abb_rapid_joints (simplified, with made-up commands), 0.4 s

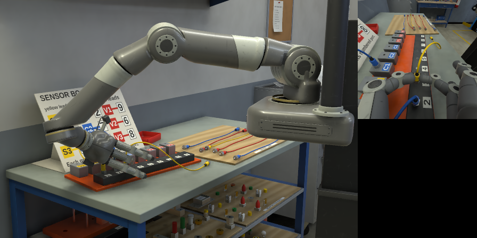R joints -31 74 -8 61 -66 115 -158, 578 92 66, -33 -80 -50, -92 38 0, 7, tips 0 -17 158, 30 95 176, 0 13 160, -30 95 176. Torso joints 865. Base. Camera -159 1385 506, 38 -90 -20, -92 -39 1
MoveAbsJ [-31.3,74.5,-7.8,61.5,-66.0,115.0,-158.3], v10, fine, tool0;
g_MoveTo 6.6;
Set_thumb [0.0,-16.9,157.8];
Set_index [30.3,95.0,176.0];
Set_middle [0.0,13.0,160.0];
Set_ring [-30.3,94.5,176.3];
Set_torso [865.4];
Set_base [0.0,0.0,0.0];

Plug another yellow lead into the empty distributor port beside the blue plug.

MoveAbsJ [-31.5,75.7,-8.0,59.5,-66.2,116.1,-159.3], v20, fine, tool0;
g_MoveTo 0.0;
Set_thumb [0.0,-7.8,152.8];
Set_index [30.3,94.0,176.1];
Set_middle [0.0,-3.0,151.0];
Set_ring [-30.3,94.4,176.3];
